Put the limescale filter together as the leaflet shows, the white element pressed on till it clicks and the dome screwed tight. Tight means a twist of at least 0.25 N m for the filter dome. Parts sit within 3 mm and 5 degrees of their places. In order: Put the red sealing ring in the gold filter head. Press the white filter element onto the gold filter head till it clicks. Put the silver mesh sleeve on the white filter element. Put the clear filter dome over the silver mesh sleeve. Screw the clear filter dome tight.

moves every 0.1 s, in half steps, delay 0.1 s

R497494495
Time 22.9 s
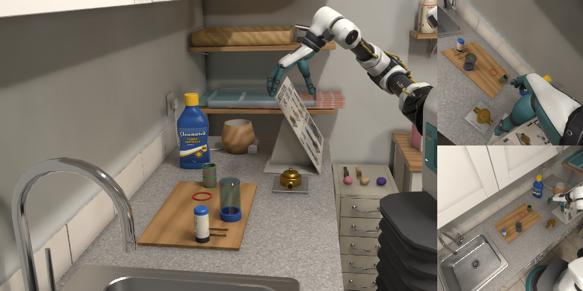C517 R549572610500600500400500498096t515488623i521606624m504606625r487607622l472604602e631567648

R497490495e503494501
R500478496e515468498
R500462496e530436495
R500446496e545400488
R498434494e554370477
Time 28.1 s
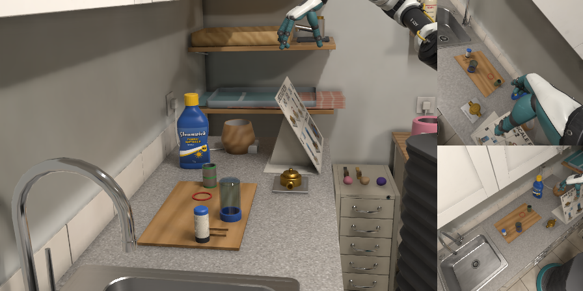C517 R557539622500600500402500481080t515488623i517605624m505560609r488563614l475575610e645514670

Rr501489463l503477457
Rr501499485l500499475
Rm500499498r501500496l500501494
Rl501500498
Rr500500499l501500498
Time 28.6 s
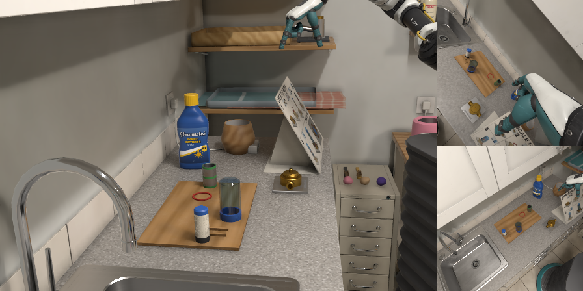C517 R557539622500600500402500481072t515488623i515605624m506543575r490540566l479538561e645514670

hold
hold
Rl500500499
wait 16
R485506491490492498500t500505502i500490502
R470516485479482496500t500512502
R450530480463468494500i500491501
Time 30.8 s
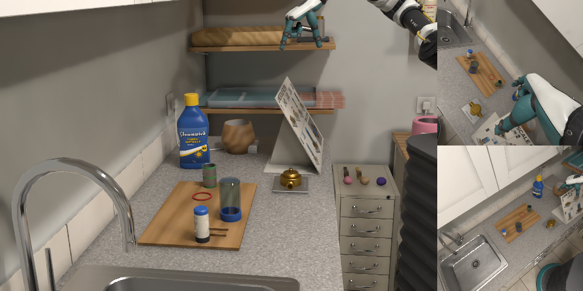C517 R555540621501600494403500476062t515493624i515597625m506543574r490540566l479539560e642518672

R439540478455462495500t500505500i500495500e418630517
R439546474454460500500t500502500i500496500e441590510
R443546474457464505500t500502500e457566501
R450546473461468510500t500499500e456578494
R448556463457462516500t500510501i500489501m500500498r500500499l500500499e434636482
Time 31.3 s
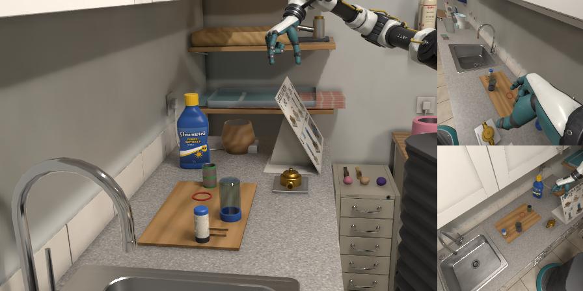C517 R543551615508592461414486450053t515500625i515591626m506543574r490540566l479539560e629539673

R439570454454456526500t500502500i500499500m500501500r499500500l500501500e422662463
R434580445458456535500t500512500i501488500m500500499r500500499l500500499
R433584439468462542500t500497499i500506499m500500501r500500501l500500501
R433576433483470548500
R427566435497478549500
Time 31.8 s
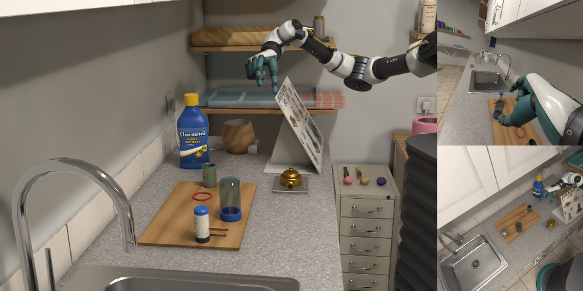C517 R527569602501578437443449435047t515504625i515589626m506544574r490540566l479539560e611575660

R417554448510492544500
R408546467518506532500
R402542489524522516500
R402542504524532501500
R406544518521540489500
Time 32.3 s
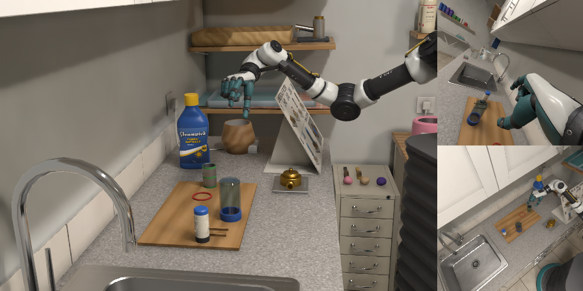C517 R504582595482584449451447431051t515502624i515591625m506544574r490540566l479539560e595589637

R412548522517546480500
R419556525514552470500
R427566522511556465500
R436578518510560461500
R448586511511560459500
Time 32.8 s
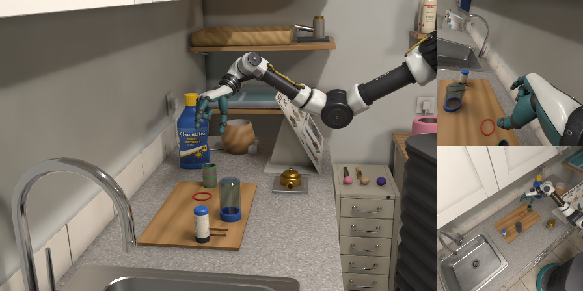C517 R485598600486592464417470453051t515502624i515591625m506544574r490540566l479539560e585588619

R462592503511558459500
R474588496511552463500
R486574493509540470500
R495554493507530480500
R499526498504518490500
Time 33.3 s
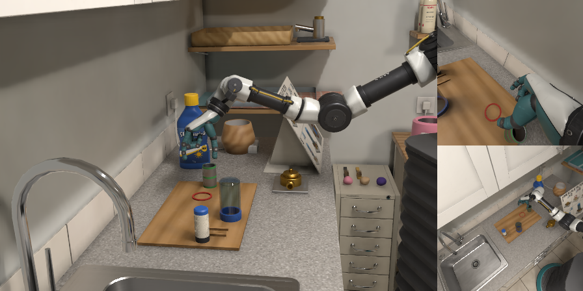C517 R479617599502596473401498485051t515502624i515591625m506544574r490540566l479539560e580587605

hold
hold
hold
hold
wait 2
R504492498
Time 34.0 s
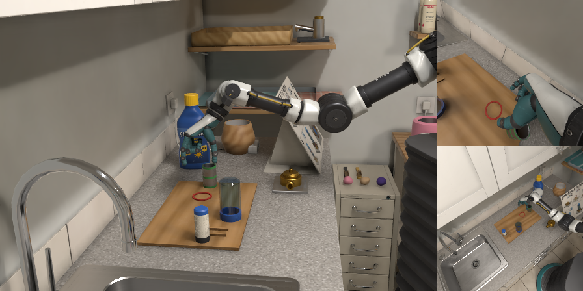C517 R479619599503597474401500489051t515502624i515591625m506544574r490540566l479539560e580587604

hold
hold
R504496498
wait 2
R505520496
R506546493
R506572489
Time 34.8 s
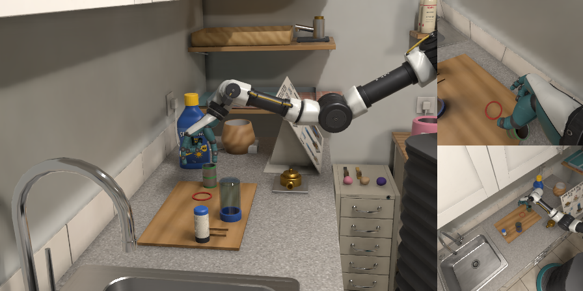C517 R480621599503597474401500489051t515502624i515591625m506544574r490540566l479539560e580588603

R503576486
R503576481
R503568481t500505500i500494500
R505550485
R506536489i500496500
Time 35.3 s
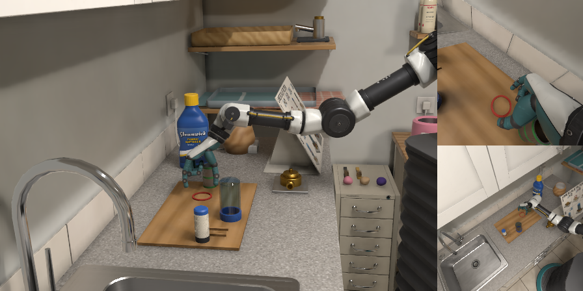C517 R480639596503596474401500489047t515504625i515588625m506544574r490540566l479539560e581590600

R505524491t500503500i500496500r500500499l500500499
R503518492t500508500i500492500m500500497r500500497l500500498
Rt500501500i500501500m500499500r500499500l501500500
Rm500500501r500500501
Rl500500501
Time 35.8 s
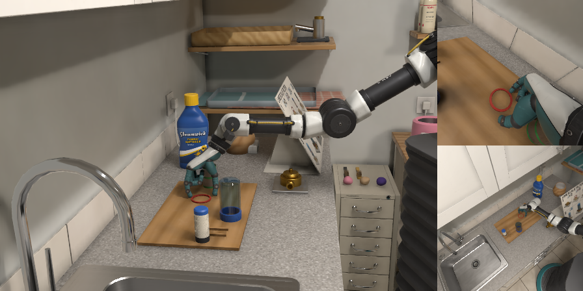C517 R480643595503597474401500489041t515507624i515583625m506543573r490540565l479539559e581589599

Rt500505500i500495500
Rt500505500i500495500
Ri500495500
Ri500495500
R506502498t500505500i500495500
